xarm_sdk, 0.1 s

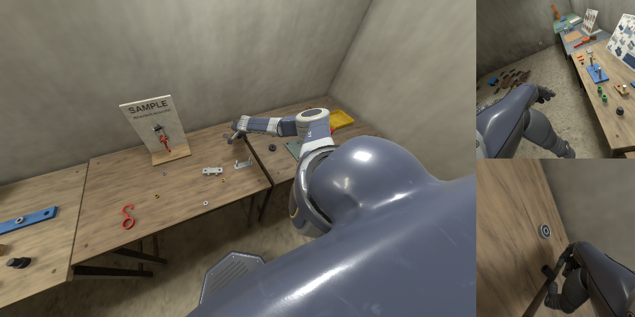R 629 -462 842, 3 -42 -91, 100 7 0, 17, tips 16 25 107, 17 70 108, 7 43 74, -10 40 66, -21 39 60. L 342 479 1214, 25 8 -97, -3 -100 -9, 96, tips 15 12 123, 21 -106 124, 4 -106 125, -13 -107 122, -28 -104 102. Base. Head -36 53. Camera 93 -44 1507, 49 -36 -80, -59 -81 0
right.set_servo_cartesian([628.6, -462.3, 841.5, -179.7, 24.9, 94.3])
right.set_gripper_position(149)
right.move_thumb(16.5, 24.6, 106.7)
right.move_index(17.2, 69.5, 107.6)
right.move_middle(6.6, 43.2, 74.1)
right.move_ring(-9.8, 39.9, 66.1)
right.move_little(-21.4, 38.7, 59.8)
left.set_servo_cartesian([341.6, 478.5, 1214.0, -174.8, -14.2, -2.8])
left.set_gripper_position(850)
left.move_thumb(15.0, 12.0, 123.1)
left.move_index(21.1, -105.7, 124.2)
left.move_middle(4.0, -106.2, 125.3)
left.move_ring(-12.5, -106.9, 121.5)
left.move_little(-28.1, -104.4, 102.2)
base.move(0.0, 0.0, 0.0)
head.move(-36.4, 52.7)

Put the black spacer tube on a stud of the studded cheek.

right.set_servo_cartesian([630.1, -460.9, 838.2, -180.0, 28.4, 94.2])
right.move_thumb(16.5, 24.7, 106.7)
right.move_index(17.0, 70.0, 107.2)
right.move_middle(6.6, 43.7, 73.4)
right.move_ring(-9.9, 39.8, 66.1)
right.move_little(-21.2, 38.7, 59.9)
left.set_servo_cartesian([341.3, 478.5, 1214.3, -174.7, -14.2, -2.8])
base.move(0.2, 0.0, 0.0)
